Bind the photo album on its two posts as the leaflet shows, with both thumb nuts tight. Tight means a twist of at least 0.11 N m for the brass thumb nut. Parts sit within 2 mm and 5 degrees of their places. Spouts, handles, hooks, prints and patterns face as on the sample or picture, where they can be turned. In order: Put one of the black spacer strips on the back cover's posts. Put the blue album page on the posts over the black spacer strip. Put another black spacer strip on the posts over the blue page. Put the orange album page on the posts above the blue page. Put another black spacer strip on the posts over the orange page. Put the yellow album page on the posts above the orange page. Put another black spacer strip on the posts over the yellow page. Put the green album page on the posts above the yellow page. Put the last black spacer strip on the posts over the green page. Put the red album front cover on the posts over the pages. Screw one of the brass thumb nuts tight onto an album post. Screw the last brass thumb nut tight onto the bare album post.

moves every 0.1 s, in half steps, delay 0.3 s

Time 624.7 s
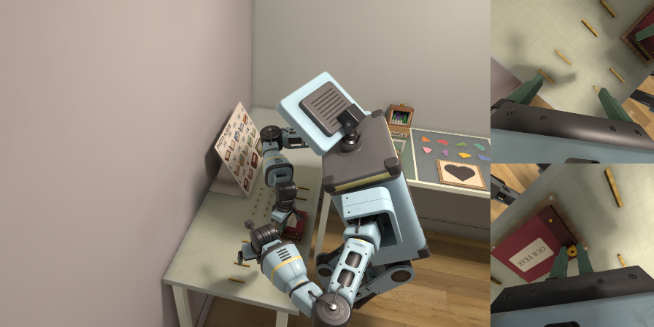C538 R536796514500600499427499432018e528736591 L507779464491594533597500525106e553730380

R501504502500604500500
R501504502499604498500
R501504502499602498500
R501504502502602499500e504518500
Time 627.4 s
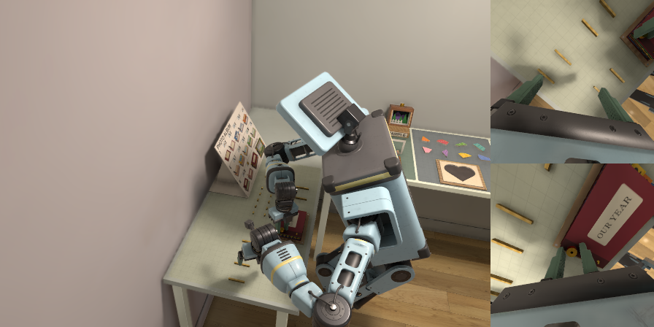C538 R536796514500600500583500555027e533754591 L507779464491594533597500525106e553730380

R500500500500392500500
R500500500500392500500
R499498498500392500500
R500498500500392500500
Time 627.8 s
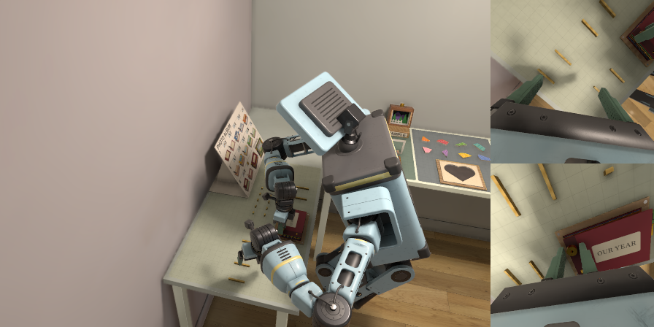C538 R536796514500600500529500596027e531748591 L507779464491594533597500525106e553730380

R500500500500392500500
R500500500498392501500
R500500500500392500500e493472500
R500500500500392500500
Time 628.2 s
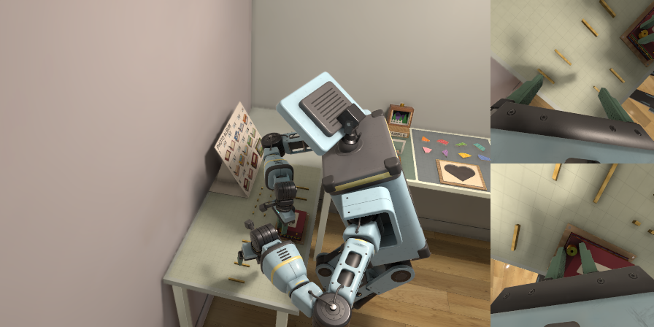C538 R536795514500600500442500581027e529742591 L507779464491594533597500525106e553730380

R499500498500392500500
R500498500500392500500
R500500500500392500500
R500500500500392500500
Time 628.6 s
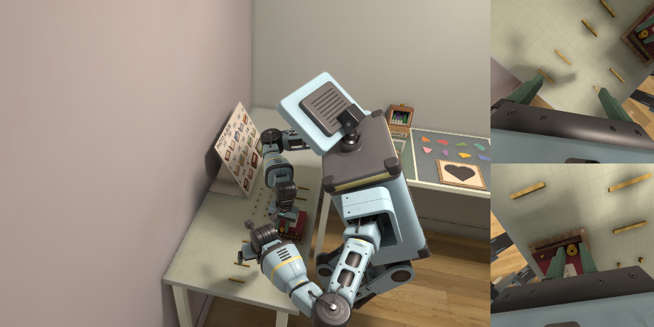C538 R536796514500600500403500524027e528738591 L507779464491594533597500525106e553730380

R500500500500390500500
R500500500500390500500
R500500500500392500500e496476498
R500500500500392500500
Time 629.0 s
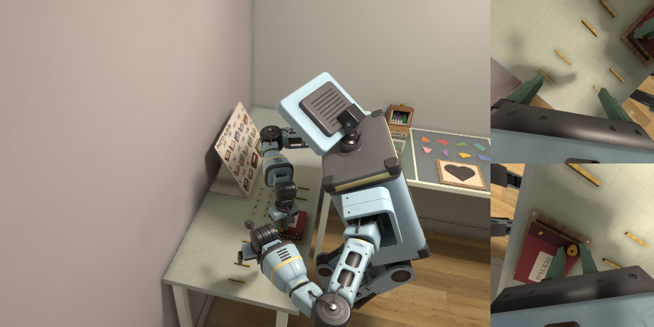C538 R536796514500600500422500438027e527733591 L507779464491594533597500525106e553730380

R500500500500392500500
R500500500500392500500
R500498500500392500500
R500500500500392500500
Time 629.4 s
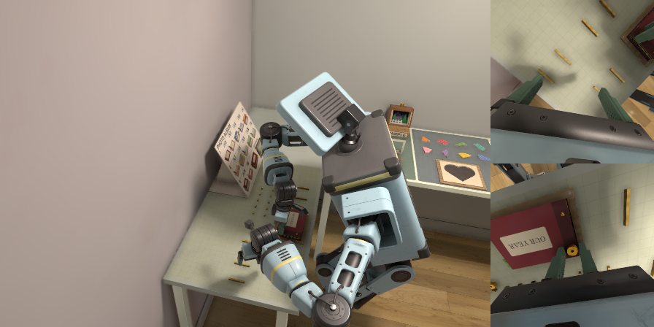C538 R536796514500600500492500400027e526729590 L507779464491594533597500525106e553730380

R500500500501392502500
R500500500501392502500
R499500498500392500500e498480494
R500500500500400500500
